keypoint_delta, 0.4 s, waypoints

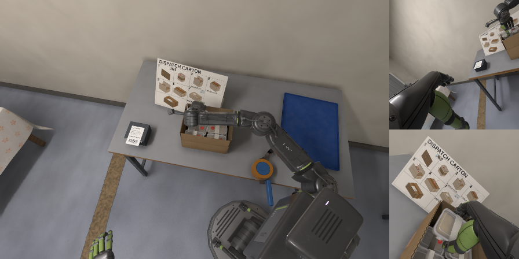R -1 976 557, 2 100 9, 24 -9 97, 69, tips 15 6 124, 21 90 125, 4 90 125, -12 91 121, -28 87 109. L -288 856 -59, -16 91 38, 36 42 -84, 96, tips 15 13 123, 21 -105 124, 4 -106 125, -13 -107 122, -28 -104 102. Base. Camera 1977, 0 90 43, 100 0 0

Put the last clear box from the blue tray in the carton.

R502568508505498514497500485t500523498i499488500m500492499r500497500l500500500 L500499500t500500500i500500500m500500500r500500500l500500500 B500500500
